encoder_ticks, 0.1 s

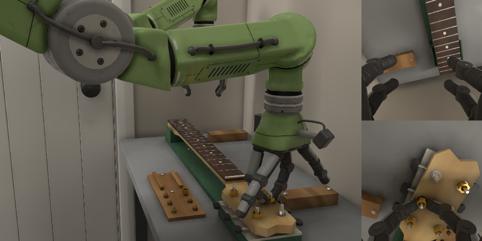R joints -14 -22 69 46 142 115 -49, 464 -100 923, 0 0 -100, -91 -42 0, 126, tips 18 -104 128, 18 103 128, -18 13 145, -18 -13 145. L joints 28 3 45 65 119 149 76, 482 413 1015, 0 0 -100, -97 26 0, 66, tips 19 41 146, 18 -41 146, -18 -41 146, -18 41 146. Torso joints 848. Base. Camera 159 -706 1222, 22 94 -24, 97 -23 0
1888,1803,2835,2573,3667,3353,1493,126,18,-104,128,18,103,128,-18,13,145,-18,-13,145,2368,2084,2558,2790,3405,3740,2914,66,19,41,146,18,-41,146,-18,-41,146,-18,41,146,848,0,0,2048

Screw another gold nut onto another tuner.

1886,1795,2802,2628,3647,3380,1794,126,18,-103,128,18,104,129,-18,8,143,-18,-10,144,2367,2085,2558,2789,3404,3740,2915,66,19,41,146,18,-42,146,-18,-42,146,-18,42,146,847,0,0,2048
